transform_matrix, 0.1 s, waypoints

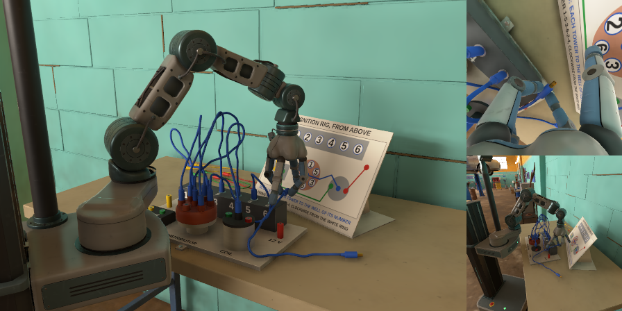R 557 117 93, -3 -2 -100, 64 -77 0, 11, tips 0 -15 156, 103 0 154, 0 15 157, -109 0 151. Base. Camera -78 -905 529, 41 87 -27, 90 -43 -2
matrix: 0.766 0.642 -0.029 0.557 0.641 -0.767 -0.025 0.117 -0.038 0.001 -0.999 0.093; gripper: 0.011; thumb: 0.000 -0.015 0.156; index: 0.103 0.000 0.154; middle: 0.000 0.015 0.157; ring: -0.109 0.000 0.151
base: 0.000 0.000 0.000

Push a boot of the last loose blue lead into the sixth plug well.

matrix: 0.817 0.576 -0.029 0.561 0.576 -0.818 -0.019 0.103 -0.035 -0.002 -0.999 0.102; gripper: 0.000; thumb: 0.000 0.001 0.147; index: 0.102 0.000 0.154; middle: 0.000 -0.013 0.139; ring: -0.110 0.000 0.150
base: 0.000 0.000 0.001
